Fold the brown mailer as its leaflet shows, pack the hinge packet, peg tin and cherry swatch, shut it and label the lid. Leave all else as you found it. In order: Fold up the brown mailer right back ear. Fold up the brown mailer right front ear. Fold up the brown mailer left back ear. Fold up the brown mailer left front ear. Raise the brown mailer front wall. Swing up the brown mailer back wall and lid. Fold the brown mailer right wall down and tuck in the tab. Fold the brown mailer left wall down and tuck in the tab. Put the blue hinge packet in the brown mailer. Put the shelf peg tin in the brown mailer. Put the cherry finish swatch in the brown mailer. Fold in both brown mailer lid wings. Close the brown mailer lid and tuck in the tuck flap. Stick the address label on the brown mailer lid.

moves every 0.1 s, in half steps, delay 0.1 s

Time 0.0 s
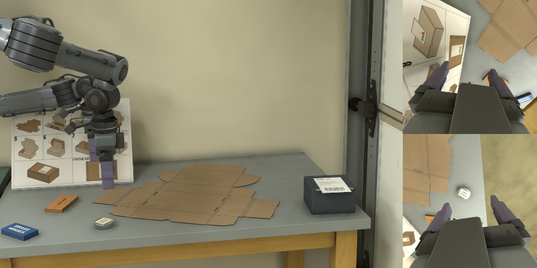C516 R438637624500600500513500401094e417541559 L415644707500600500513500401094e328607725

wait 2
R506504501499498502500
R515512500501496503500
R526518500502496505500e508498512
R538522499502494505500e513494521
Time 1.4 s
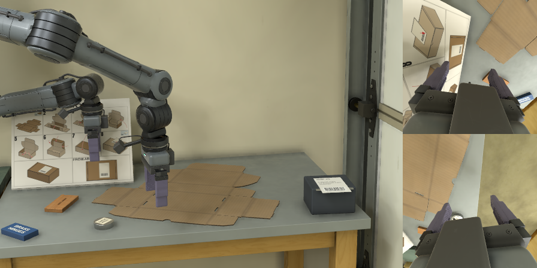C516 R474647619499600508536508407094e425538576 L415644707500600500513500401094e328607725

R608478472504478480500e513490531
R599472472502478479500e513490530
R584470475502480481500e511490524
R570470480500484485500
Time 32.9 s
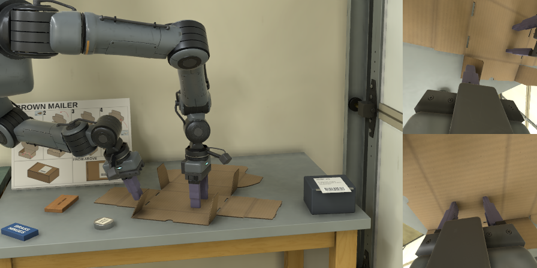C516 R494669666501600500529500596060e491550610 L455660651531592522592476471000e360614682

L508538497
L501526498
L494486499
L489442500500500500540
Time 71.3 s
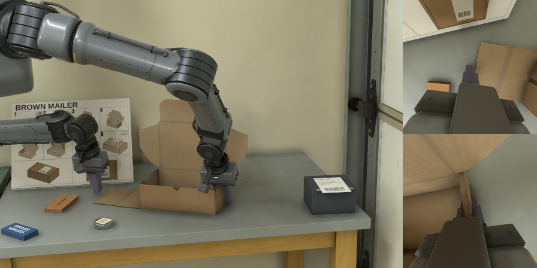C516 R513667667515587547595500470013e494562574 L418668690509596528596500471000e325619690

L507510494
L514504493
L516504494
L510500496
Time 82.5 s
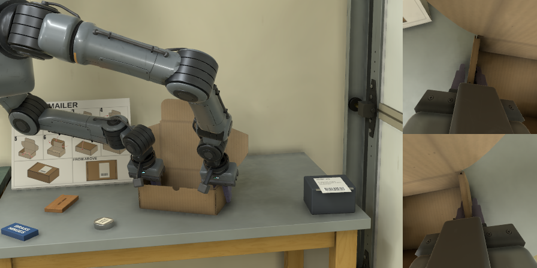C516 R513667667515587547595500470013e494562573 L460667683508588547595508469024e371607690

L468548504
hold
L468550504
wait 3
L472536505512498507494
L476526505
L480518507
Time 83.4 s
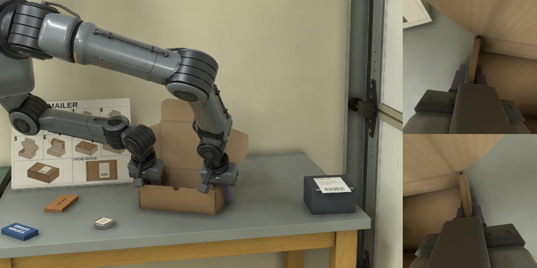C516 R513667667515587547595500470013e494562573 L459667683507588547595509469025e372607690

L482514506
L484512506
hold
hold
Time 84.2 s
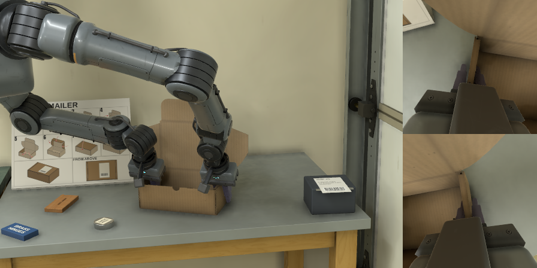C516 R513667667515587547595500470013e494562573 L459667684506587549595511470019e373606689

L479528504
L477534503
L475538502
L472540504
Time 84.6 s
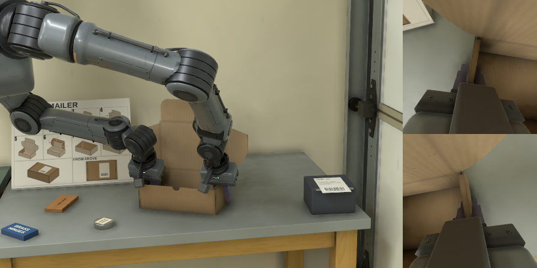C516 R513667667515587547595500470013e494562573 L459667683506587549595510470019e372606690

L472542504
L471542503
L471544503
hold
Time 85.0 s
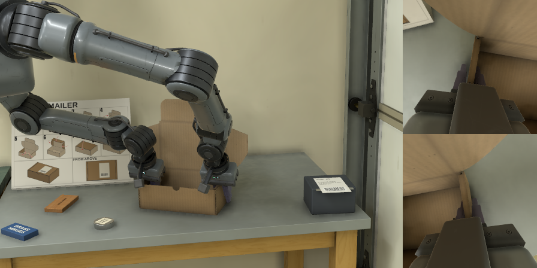C516 R513667667515587547595500470013e494562573 L459667683507587548595509470019e372606690

hold
hold
R493514497 L487522501506500492500
R493506497 L500504500502500479500
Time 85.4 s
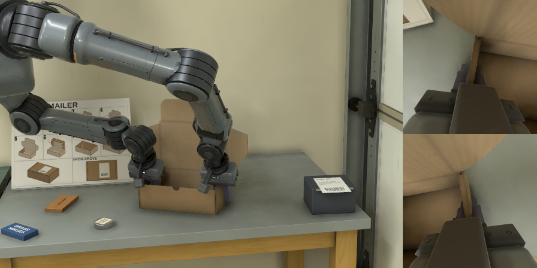C516 R513667667515587547595500470013e494562573 L459667683507587548595509470019e371607691

R487504495505502498500 L496500500504502484500
R481502488505504498500 L486502498505506493500
R471504477504508500500 L478504495505512498500
R461504468503512499500 L470506494504516500500
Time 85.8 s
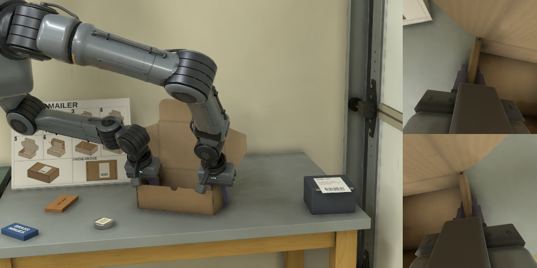C516 R510667665517586548594500467013e493562570 L458666683516587547595500468018e368608695

R455504463503514499500 L465506491503518499500
R453506463502514501500e494498467 L465508491503518499500
R459506468502512501500 L469508491503514499500
R467504475503510499500 L475508494502512501500
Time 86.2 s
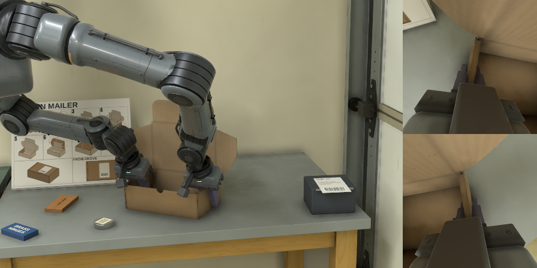C516 R501667657522587545590500456013e492562563 L452666681522586546590500457018e361609699

R477504484 L482508497502508501500
R486504492504502500500
R493504495 L494506499503502499500
R494506498503500499500
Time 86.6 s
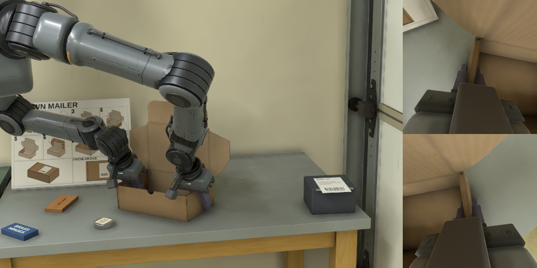C516 R498667654524586544588500452013e492562561 L450666680524586545588500453018e359609701

R494506499
hold
R494504499503500499527 L496508500500502500522
L496506500
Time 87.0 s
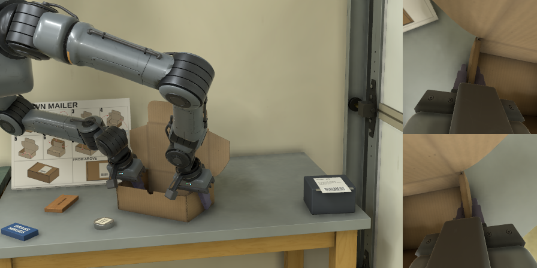C516 R498667654524586544588500452013e492562561 L450666680524586545588500453018e359609701

R496502500 L495504502
R497500501 L497500503
R497496501 L497496501503500499500
R497488501 L497486501
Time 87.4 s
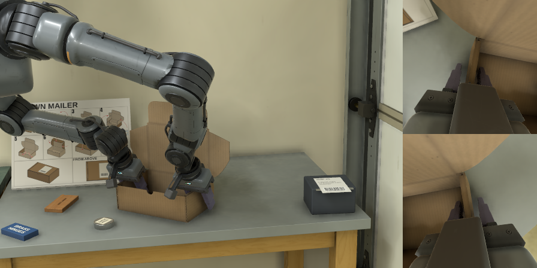C516 R498666654524586545588500452040e492562561 L449666681524586545588500453040e359609701

R499476497 L499474497500500500540
R494454484497500503500 L493454482495500502500
R485434468489498506500 L484436465490500504500
R479428458481498509500e508452482 L479428456483500510500e479532426
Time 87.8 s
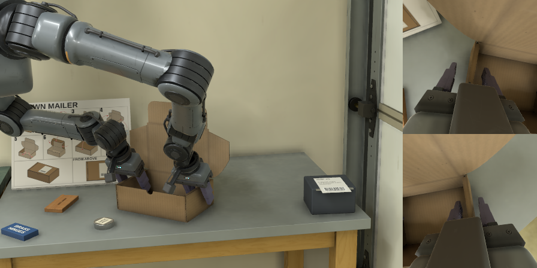C516 R496658652523587543588500452040e492557556 L448658678523587543588499453076e356612697

R476430455475500513500e510452496 L476428455477500514500
R476430453471500516500 L476428455471500516500
R476434453472500514500 L475434457474500515500
R487458469481502509500 L483462473485500511500
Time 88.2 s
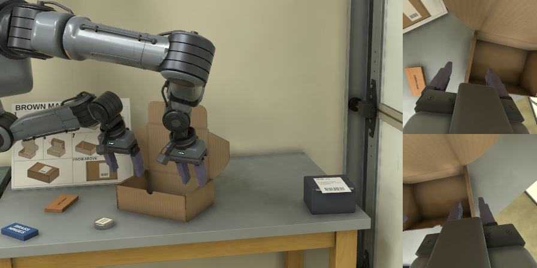C516 R491642642514595527588501453040e494548555 L443642668514596525588499453080e353618675

L495488491
R497500501497500501500
hold
hold
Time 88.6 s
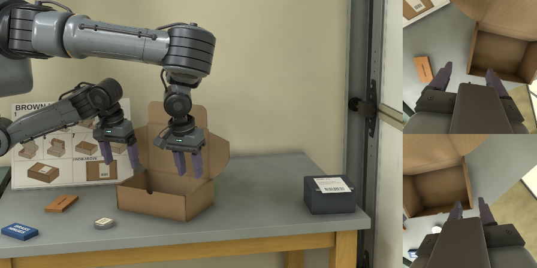C516 R490639640511597522588500452040e494547556 L441639666511597521588500453080e354617672

hold
R502500501
R503500503 L504500500
hold
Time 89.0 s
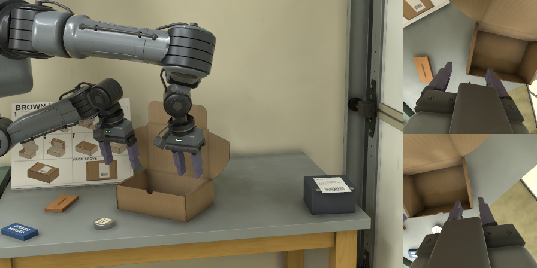C516 R490639640511597521588500452040e494547556 L441639666511597521588500453080e354617672

hold
hold
hold
hold
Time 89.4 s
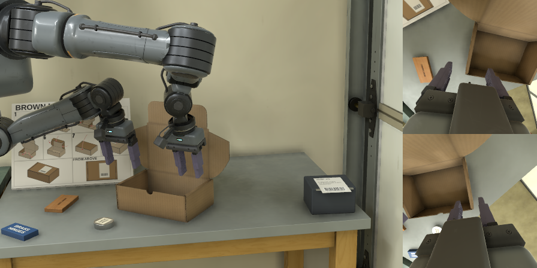C516 R490639640511597521588500453040e494547556 L442639666511597521588500453080e354617672

hold
hold
hold
L497500501
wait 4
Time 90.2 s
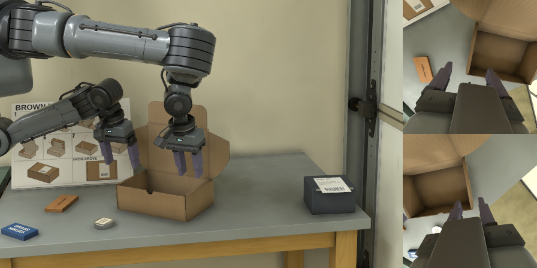C516 R490639640511597521588500453040e494547556 L441639666511597521588500453080e354617672

R500494500 L500496500
R500486500e501484503 L500486500e499486502
R500476500e501470503 L502474501e497472501
R502466501e499462502 L502466501e497462501
R500458500e500460500 L500460500e498460499
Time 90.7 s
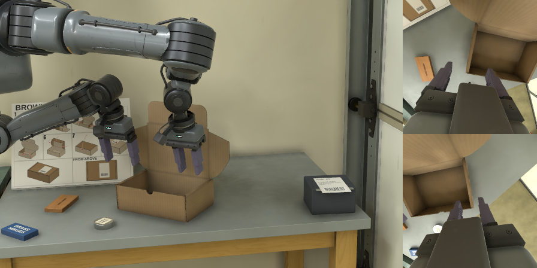C516 R490635640512597521588500453040e494541557 L442635666511597521588500453080e354612672

R500450500e500456500 L500450500e501458498
R500448500e500456500 L500448500e502458496
R500454500e500458500 L500454500e501460498
R500460500e500460500 L500460500e500460500
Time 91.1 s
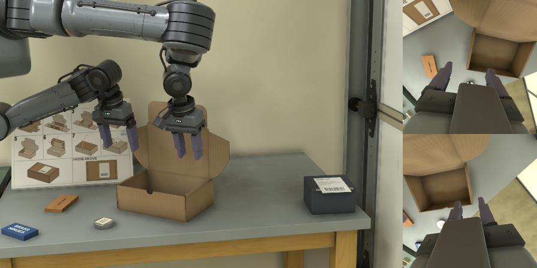C516 R490624640512597521588500453040e494531556 L442624666511597521588500452080e354603672

R500460500e500460500 L500460500e500460500
R500462500e500462500 L500462500e497460501
R500462500e500460500 L500460500e497460501
R500462500e499460502 L500462500e497460501
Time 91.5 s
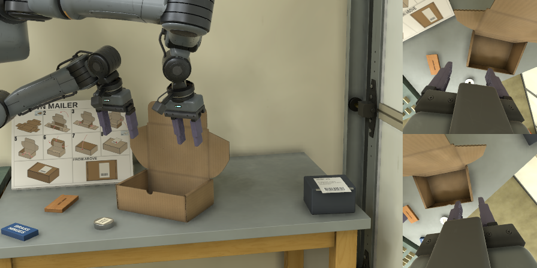C516 R490615640511597521588500453040e494523556 L442615666511597521588500453080e354594672

R500460500e500460500 L500460500e500460500
R500460500e500460500 L500462500e498460499
R500460500e500458500 L500460500e498460499
R500460500e500460500 L500458500e500460500
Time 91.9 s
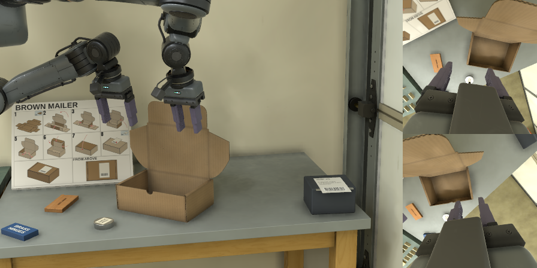C516 R490606640511597521588500453040e494514556 L441606666511597521588500453080e354585672

R500462500e499462502 L500460500e499460502
R500460500e500460500 L500460500e500460500
R500460500e500460500 L500460500e498460499
R500458500e500460500 L501460498e498460499
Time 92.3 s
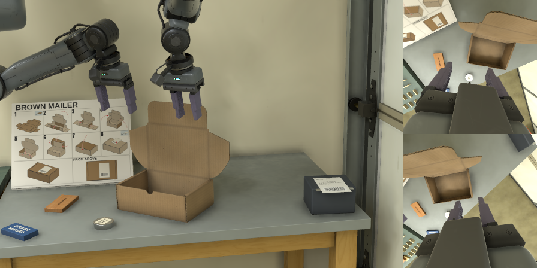C516 R490597640511597521588500453040e494505556 L441597666511597521588500453080e354576672

R500460500e500460500 L500462500e497460501
R500460500e500458500 L500460500e500460500
R500462500e499460502 L500460500e500460500
R500466500e499462502 L500466500e497460501
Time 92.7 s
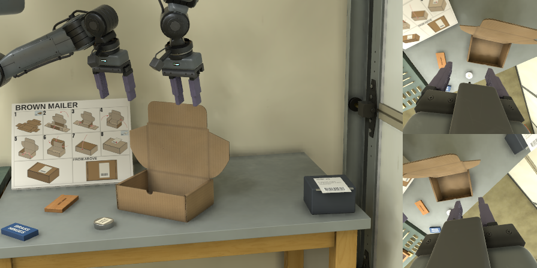C516 R490589640511597521588500453040e494496556 L441588666511597521588500453080e354567672

R500474500e501466503 L500474500e494462504
R500482500e499476502 L500484500e497474503
L500492500
hold
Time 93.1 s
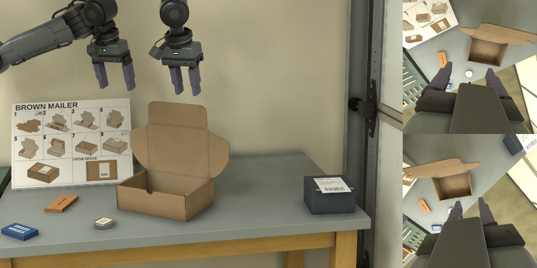C516 R490584640511597521588500452040e494491557 L442584666511597521588500453080e354562672

L500498500
hold
hold
B500500499
B499498493
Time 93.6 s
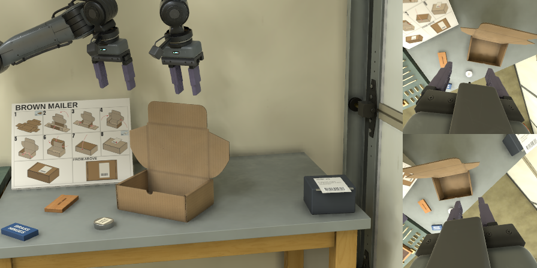C516 R490584640511597521588500452040e494491556 L442584666511597521588500453080e354562672

B498494483
B497490471
B495486459
B494483448
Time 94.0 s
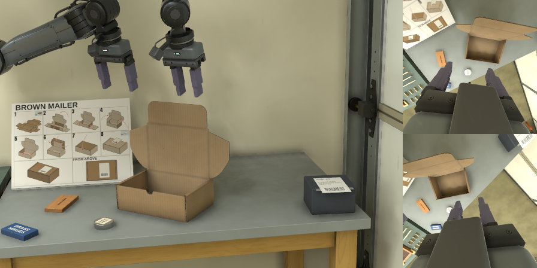C516 R493584629513597521585500447040e490491542 L446583658512597520585500447080e360562669

B493480440
B492478433
B491476428
B490475425
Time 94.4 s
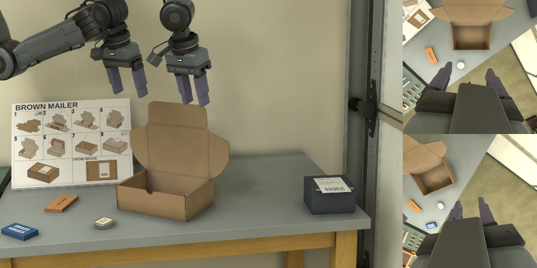C516 R496583595517597518573500432040e476491509 L456583633516597518573500432080e374562659

B490475424
B490475425
B491476429
B492478434
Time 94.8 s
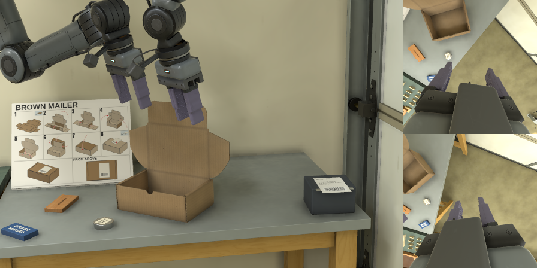C516 R491583554520597514556500417040e453491475 L461583600520597514556501417080e387562644

B493481441
B494483450
B495487461
B497491472
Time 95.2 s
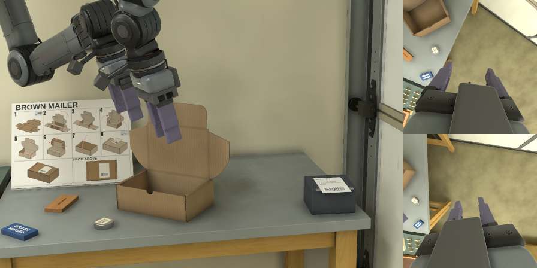C516 R482584525522597510541500409040e432491455 L459583575522597510541501409080e394562633

B498495484
hold
hold
hold
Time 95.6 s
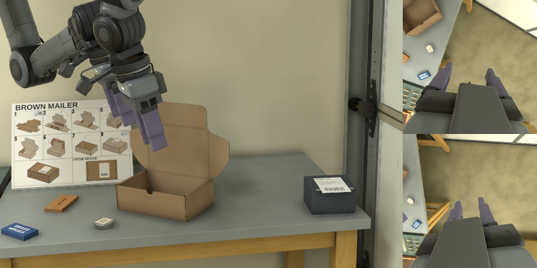C516 R478584518523597509537500407040e428491452 L458583570522597509537500407080e395562631

hold
hold
L480524537500510500484
L457546575499522502500
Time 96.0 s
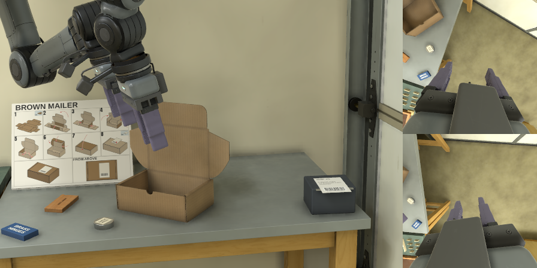C516 R479583518523597509537500407040e428491452 L458584570522597509536500407080e392563634

L447556595501526503500
L450554587501526503500
L451554586501526503500
L448556587501524503500
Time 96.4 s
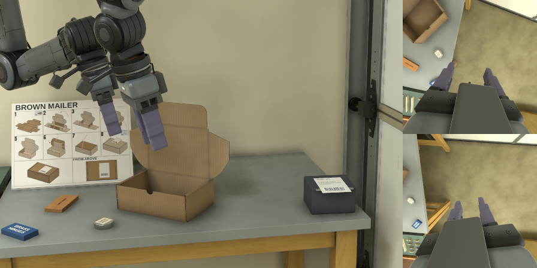C516 R479583519523597509537500407040e428491452 L447596590522597505517501401064e374566652

L444556585501524503500
L439556578501526503500
L432560569501526503500
L427562560499526502500
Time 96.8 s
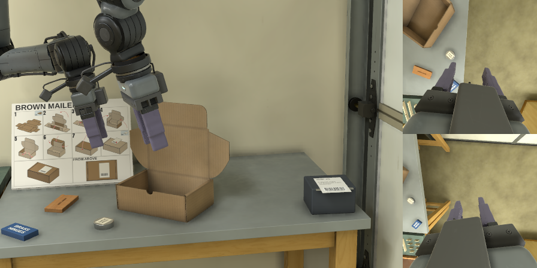C516 R479583519522597509537500407040e428491452 L434608608521598501498501400064e357560670

L420560546499526502500
L413560537501524503500
L413558526501524503500e568434616
L413556520498522504500e548446577
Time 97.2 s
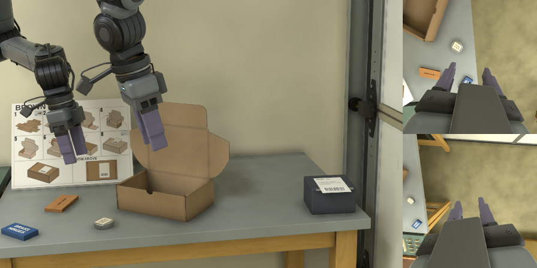C516 R479583519523597509537500407040e428491452 L416621617519598498479502402064e366547698

L407556510498522504500e538464544
L408556507499524502500
L405558508501524503500
L403560504501524503500
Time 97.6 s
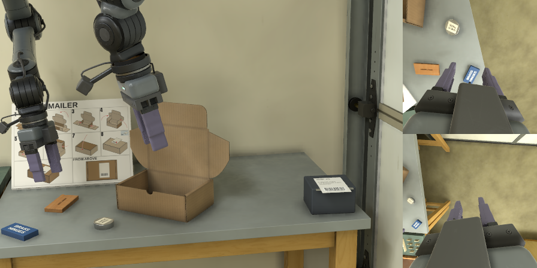C516 R479583519523597509537500407040e428491452 L396634620516598494461501408064e373542704

L412570502499526502500
L430582501499526502500
L456564501499518502500
L481528498499508502500
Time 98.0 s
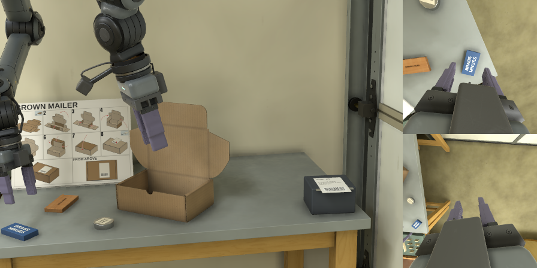C516 R479584519523597509537500407040e428491452 L379650621514599491445500417064e371546699

hold
hold
hold
hold
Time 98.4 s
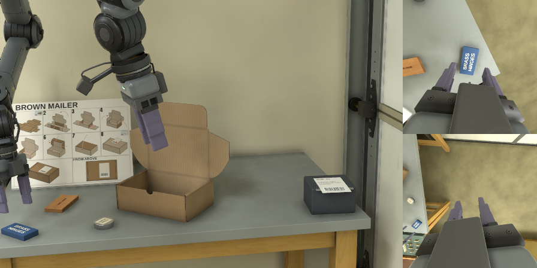C516 R479583519523597509537500407040e428491452 L378651620513599491444500417064e371546699

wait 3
L500530500
L501558503e504522476
L500568500e504524469
L502564501500500500497e501524468
